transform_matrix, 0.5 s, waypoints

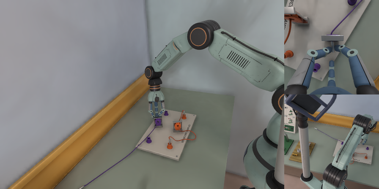R 512 141 858, -27 20 -94, 90 41 -17, 35, tips 0 -7 146, 13 9 149, -46 27 152. Base. Camera -137 689 1460, 72 -51 -47, -62 -78 -10
matrix: -0.355 0.896 -0.266 0.512 0.889 0.412 0.202 0.141 0.291 -0.165 -0.942 0.858; gripper: 0.035; thumb: 0.000 -0.007 0.146; index: 0.013 0.009 0.149; middle: -0.046 0.027 0.152
base: 0.000 0.000 0.000

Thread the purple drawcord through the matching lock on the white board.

matrix: -0.314 0.926 -0.211 0.535 0.923 0.350 0.162 0.118 0.223 -0.144 -0.964 0.856; gripper: 0.032; thumb: 0.000 -0.006 0.145; index: 0.012 0.006 0.148
